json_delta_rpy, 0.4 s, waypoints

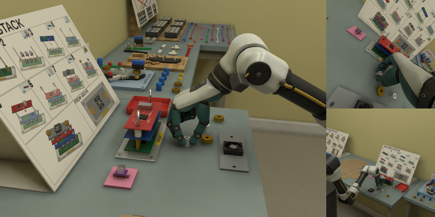R 553 -279 19, 2 0 -100, 99 -15 2, 8, tips 15 34 124, 24 54 125, 5 59 125, -11 43 56, -22 42 51. Base. Camera 613 376 372, -1 -92 -40, -100 -1 3

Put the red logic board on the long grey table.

{"arm": {"position": {"x": 0.1, "y": -0.2, "z": 19.9}, "grip": 0.44, "thumb": {"thumb_x": 0.0, "thumb_y": -16.5, "thumb_z": 0.0}, "index": {"index_x": 0.1, "index_y": 21.5, "index_z": 0.0}, "middle": {"middle_x": 1.0, "middle_y": 16.3, "middle_z": -0.1}, "ring": {"ring_x": 0.1, "ring_y": -1.5, "ring_z": 5.9}, "little": {"little_x": 0.5, "little_y": -1.6, "little_z": 4.1}}, "base": {"forward": 0.1, "left": 0.0, "turn_left": 0.0}}
